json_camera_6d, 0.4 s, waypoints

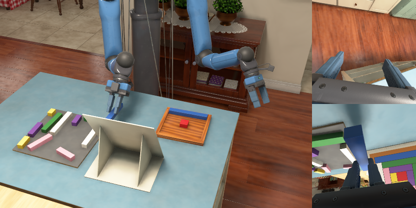R -184 27 1591, -23 97 -7, 94 21 -26, 22. L 470 -6 1664, 31 95 -2, -60 19 -78, 94. Base. Camera 1031, 2 -83 -56
{"right": {"position": [-0.184, 0.027, 1.591], "rotation": [0.240, 0.130, 0.962, 0.943, 0.206, -0.263], "gripper": 0.022}, "left": {"position": [0.470, -0.006, 1.664], "rotation": [0.733, -0.255, -0.631, -0.603, 0.186, -0.775], "gripper": 0.094}, "base": [0.000, 0.000, 0.000]}

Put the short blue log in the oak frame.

{"right": {"position": [-0.035, 0.019, 1.609], "rotation": [0.224, 0.122, 0.967, 0.950, 0.194, -0.244], "gripper": 0.017}, "left": {"position": [0.470, -0.006, 1.664], "rotation": [0.733, -0.254, -0.631, -0.604, 0.185, -0.775], "gripper": 0.094}, "base": [0.000, 0.000, 0.000]}
